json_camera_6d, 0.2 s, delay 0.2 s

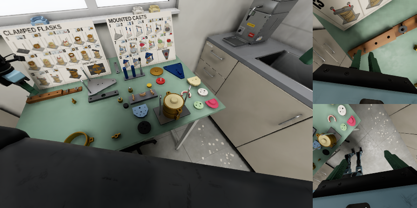R 347 -82 188, 0 59 81, 99 11 -8, 110. L -639 -66 538, 0 59 81, 94 28 -20, 22. Base. Head 8 54. Camera 1337, 0 -59 -81
{"right": {"position": [0.347, -0.082, 0.188], "rotation": [0.140, -0.801, 0.583, 0.990, 0.114, -0.081], "gripper": 0.110}, "left": {"position": [-0.639, -0.066, 0.538], "rotation": [0.345, -0.758, 0.554, 0.939, 0.278, -0.205], "gripper": 0.022}, "base": [0.000, 0.000, 0.000], "head": [0.141, 0.941]}

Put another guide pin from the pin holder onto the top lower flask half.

{"right": {"position": [0.347, -0.082, 0.189], "rotation": [0.140, -0.800, 0.583, 0.990, 0.114, -0.082], "gripper": 0.110}, "left": {"position": [-0.639, -0.052, 0.557], "rotation": [0.345, -0.758, 0.553, 0.939, 0.278, -0.204], "gripper": 0.022}, "base": [0.000, 0.000, 0.000], "head": [0.138, 0.940]}
